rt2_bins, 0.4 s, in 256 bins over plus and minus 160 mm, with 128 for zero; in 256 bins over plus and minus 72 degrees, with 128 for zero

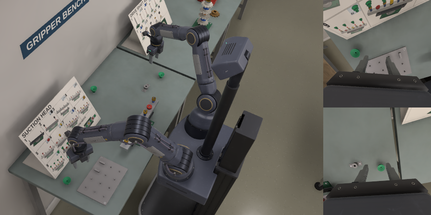R 482 -421 132, 0 -1 -100, -16 -99 1, 52. L 475 366 97, 0 0 -100, -46 -89 0, 52. Base. Camera -67 1016 1571, 19 -60 -77, -90 -43 12

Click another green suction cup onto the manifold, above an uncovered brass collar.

0 128 128 128 128 128 128 134 150 183 102 128 128 130 135 128 128 128
